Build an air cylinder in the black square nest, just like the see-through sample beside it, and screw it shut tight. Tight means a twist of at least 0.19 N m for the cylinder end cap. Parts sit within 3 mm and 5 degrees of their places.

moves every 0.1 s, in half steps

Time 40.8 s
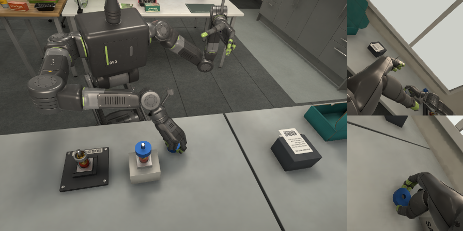C547 R514665362500600500582500443044t515517624i524576626m506575625r490540562l479539557e415609365 L551592435438516423421492561096t515512623i521394624m504394625r487393622l472396602e562658507

R495474502i499489498l501501498
R491460500t501518497r500500497l500500498e493472501
R484450497l500500498
R478450494r500501497l500500498
R478462494
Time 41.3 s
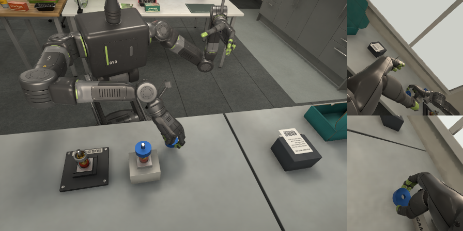C547 R511655361500600500582500443043t515516625i524575626m507575625r490541559l478540553e412603365 L551592435438516423421492561096t515512623i521394624m504394625r487393622l472396602e562658507

R486478496r500501498l500501498
hold
hold
Rr500501499l500501499
R495496502
R476484504
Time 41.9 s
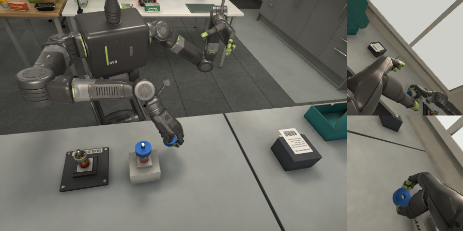C547 R510654361500600500582500443043t515516625i524575626m507575625r490542557l478542551e411602364 L551592435438516423421492561096t515512623i521394624m504394625r487393622l472396602e562658507

R455468507r500501499
R428452508500502500500
R411446506
R402444500502502501500
R399448494502504501500
